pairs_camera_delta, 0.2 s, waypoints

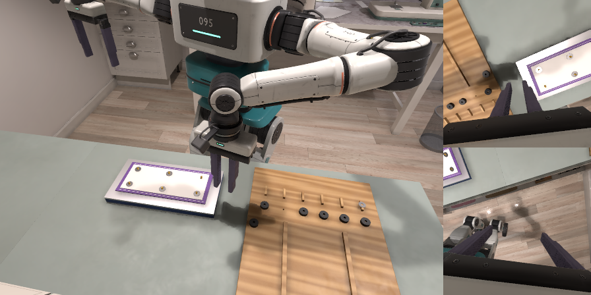R -401 -301 864, 0 74 67, -82 -38 42, 128. L 7 92 655, 0 74 67, -90 -29 32, 28. Base. Camera 587, 0 -74 -67

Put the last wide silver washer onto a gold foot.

R: position x=+0 y=+0 z=+0 rotation rx=+0.0 ry=+0.0 rz=+0.1 | L: position x=+52 y=+2 z=-2 rotation rx=+0.2 ry=+0.2 rz=-0.2 | base forward=+0 left=+0 turn_left=+0.0
